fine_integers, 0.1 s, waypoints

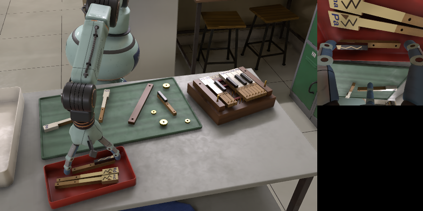R -39 -665 30, -4 15 -99, -99 11 6, 142, tips 0 -89 143, 78 45 142, -77 45 143. Base. Camera 192 -1398 818, -2 78 -63, 100 4 1
-3906,-66532,2987,-20462,22834,2112,14210,0,-8915,14254,7752,4501,14212,-7729,4479,14257,0,0,0

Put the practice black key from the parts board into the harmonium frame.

-3901,-66550,3727,-20465,22836,2108,14210,0,-8912,14258,7750,4487,14221,-7689,4386,14263,11,-8,6
